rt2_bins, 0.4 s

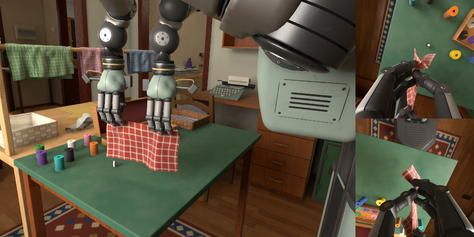R 376 5 184, -1 1 -100, -14 99 1, 0, tips 0 -4 143, 23 3 145, 0 12 147, -23 3 144. L 524 20 190, 0 -1 -100, 13 -99 1, 0, tips 0 5 143, 23 -3 144, 0 -11 147, -23 -3 144. Base. Camera 98 567 389, 37 -89 -27, -92 -39 4

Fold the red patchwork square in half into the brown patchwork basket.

0 142 116 133 128 128 162 254 128 128 128 128 128 128 128 128 128 128 128 128 138 134 134 128 128 162 255 128 128 128 128 128 128 128 128 128 128 128 128 128 128 128
